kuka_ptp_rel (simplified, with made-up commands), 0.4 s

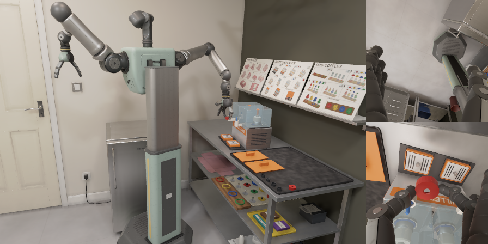R joints -33 111 -107 119 48 -9 88, -106 -590 242, -4 -14 -99, 99 -15 -1, 32, tips 0 -25 145, 23 89 140, 0 24 146, -23 78 144. L joints 0 137 9 120 -69 43 -137, 392 399 564, 0 0 -100, 0 -100 0, 126, tips 0 76 145, 23 -74 147, 0 -74 147, -23 -74 147. Torso joints 936. Base. Camera -1396 827 728, 76 -59 -27, -61 -80 1

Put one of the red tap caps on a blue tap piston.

R: PTP_REL {A1 -0.59, A2 8.39, A3 5.94, A4 -6.11, A5 -5.10, A6 9.53, A7 -1.99}
R: GRIP(16.8)
L: PTP_REL {A1 0.05, A2 -0.02, A3 -0.01, A4 0.04, A5 -0.01, A6 0.00, A7 0.01}
